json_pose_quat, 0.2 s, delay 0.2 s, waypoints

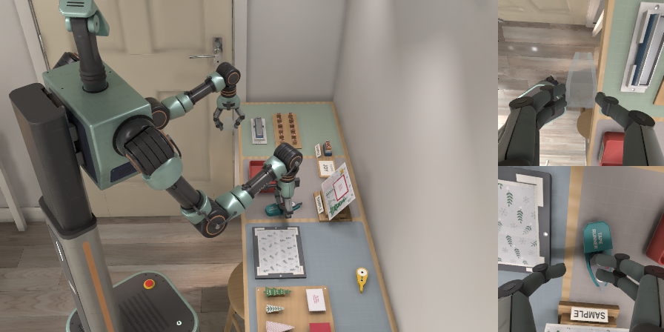R 513 -287 817, 0 0 -100, 43 90 0, 39, tips 0 -29 129, 12 27 131, -12 27 131. L 608 161 863, 0 1 -100, 81 -59 -1, 39, tips 0 28 145, 12 -28 146, -12 -28 146. Base. Camera -365 -1188 2111, 47 59 -66, 79 -62 1
{"right": {"position": [0.513, -0.287, 0.817], "rotation": [0.001, 0.219, 0.976, 0.001], "gripper": 0.039, "thumb": [0.000, -0.029, 0.129], "index": [0.012, 0.027, 0.131], "middle": [-0.012, 0.027, 0.131]}, "left": {"position": [0.608, 0.161, 0.863], "rotation": [0.003, -0.891, -0.454, 0.000], "gripper": 0.039, "thumb": [0.000, 0.028, 0.145], "index": [0.012, -0.028, 0.146], "middle": [-0.012, -0.028, 0.146]}, "base": [0.000, 0.000, 0.000]}

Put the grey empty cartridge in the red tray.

{"right": {"position": [0.513, -0.286, 0.817], "thumb": [0.000, -0.028, 0.129], "index": [0.012, 0.027, 0.130], "middle": [-0.012, 0.028, 0.131]}, "left": {"rotation": [-0.002, -0.889, -0.457, 0.002], "gripper": 0.025, "thumb": [0.000, -0.006, 0.131], "index": [0.012, 0.000, 0.136], "middle": [-0.012, 0.002, 0.134]}, "base": [0.000, -0.035, 0.104]}
